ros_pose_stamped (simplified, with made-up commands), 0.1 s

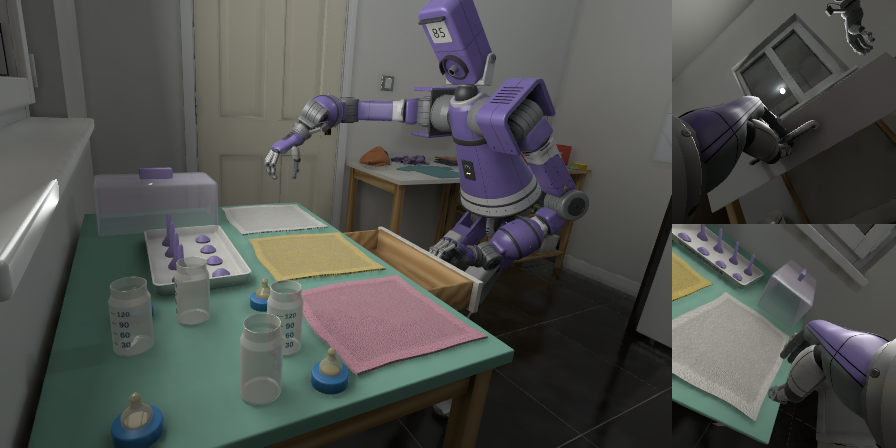R 626 -208 892, 0 0 -100, 100 1 0, 50, tips 15 14 125, 21 79 125, 4 80 125, -12 80 122. L 321 182 708, 88 1 -47, -47 -1 -88, 0, tips 15 -43 123, 23 -51 124, 4 -48 123, -12 -52 121. Base. Camera 1076 985 1142, -46 -84 -30, -89 46 7
right_pose: {position: {x: 0.6263, y: -0.2079, z: 0.8924}, orientation: {x: -0.703, y: -0.711, z: 0.001, w: 0.000}}
right_gripper: {position: 0.0502}
right_thumb: {thumb_x: 0.0151, thumb_y: 0.0142, thumb_z: 0.1246}
right_index: {index_x: 0.0208, index_y: 0.0793, index_z: 0.1254}
right_middle: {middle_x: 0.0042, middle_y: 0.0796, middle_z: 0.1253}
right_ring: {ring_x: -0.0123, ring_y: 0.0800, ring_z: 0.1216}
left_pose: {position: {x: 0.3208, y: 0.1824, z: 0.7079}, orientation: {x: -0.609, y: 0.602, z: -0.363, w: 0.366}}
left_gripper: {position: 0.0000}
left_thumb: {thumb_x: 0.0153, thumb_y: -0.0435, thumb_z: 0.1231}
left_index: {index_x: 0.0229, index_y: -0.0510, index_z: 0.1240}
left_middle: {middle_x: 0.0041, middle_y: -0.0485, middle_z: 0.1229}
left_ring: {ring_x: -0.0116, ring_y: -0.0525, ring_z: 0.1206}
base: {forward: 0.0000, left: 0.0000, turn_left: 0.000}

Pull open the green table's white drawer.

right_pose: {position: {x: 0.6259, y: -0.2082, z: 0.8926}, orientation: {x: -0.703, y: -0.711, z: 0.001, w: 0.000}}
right_gripper: {position: 0.0504}
right_thumb: {thumb_x: 0.0151, thumb_y: 0.0138, thumb_z: 0.1246}
right_index: {index_x: 0.0208, index_y: 0.0800, index_z: 0.1252}
right_middle: {middle_x: 0.0042, middle_y: 0.0798, middle_z: 0.1253}
right_ring: {ring_x: -0.0123, ring_y: 0.0798, ring_z: 0.1216}
left_pose: {position: {x: 0.3032, y: 0.1804, z: 0.7089}, orientation: {x: -0.609, y: 0.602, z: -0.363, w: 0.366}}
left_thumb: {thumb_x: 0.0201, thumb_y: -0.0686, thumb_z: 0.1110}
left_index: {index_x: 0.0195, index_y: -0.0362, index_z: 0.1166}
left_middle: {middle_x: 0.0042, middle_y: -0.0452, middle_z: 0.1206}
left_ring: {ring_x: -0.0113, ring_y: -0.0500, ring_z: 0.1196}
base: {forward: 0.0002, left: 0.0001, turn_left: 0.000}
